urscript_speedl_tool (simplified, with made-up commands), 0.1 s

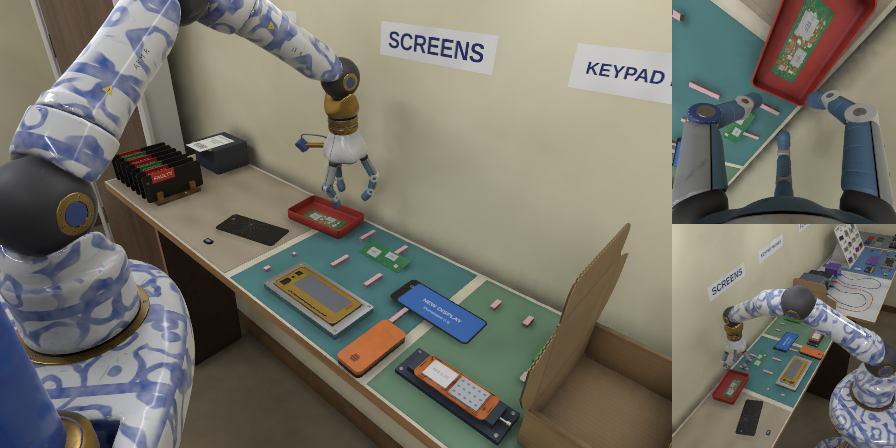R 21 448 874, 6 100 6, 64 -9 76, 58, tips 0 -36 146, 33 19 146, -32 18 146. Base. Camera 1360, -1 51 86, 100 1 0

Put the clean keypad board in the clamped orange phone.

speedl(in_tool([-0.259, -0.047, 0.011, 0.05, -0.03, 0.16]), a=5)
rq_move(152)
set_thumb([0.000, -0.012, 0.000])
set_index([0.000, 0.000, 0.000])
set_middle([-0.017, 0.007, 0.009])
set_base([0.000, 0.000, 0.00])
